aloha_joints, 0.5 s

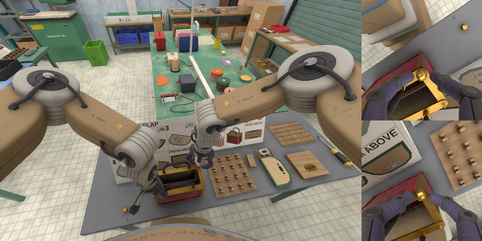R joints 97 -4 -128 91 -51 6 -65, 348 -77 164, 0 0 -100, -35 -94 0, 23, tips 0 -20 146, 0 20 146. L joints 89 1 -118 117 -65 -13 94, 235 98 165, 0 0 -100, 34 94 0, 24, tips 0 20 146, 0 -20 147. Torso joints 663. Base. Head 0 48. Camera 95 0 731, 67 0 -74, 0 -100 0
[1.549, 0.014, -2.057, 2.045, -1.142, -0.236, 1.634, 0.19, 0.000, 0.020, 0.146, 0.000, -0.020, 0.147, 1.688, -0.078, -2.240, 1.586, -0.891, 0.101, -1.127, 0.18, 0.000, -0.020, 0.146, 0.000, 0.020, 0.146, 0.663, 0.000, 0.000, 0.000, -0.001, 0.837]

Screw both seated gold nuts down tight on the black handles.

[1.548, 0.010, -2.062, 2.044, -1.139, -0.244, 1.604, 0.09, 0.000, 0.015, 0.146, 0.000, -0.013, 0.146, 1.681, -0.076, -2.234, 1.576, -0.898, 0.102, -1.100, 0.00, 0.000, -0.012, 0.144, 0.000, 0.008, 0.144, 0.663, 0.000, 0.000, 0.000, 0.000, 0.837]
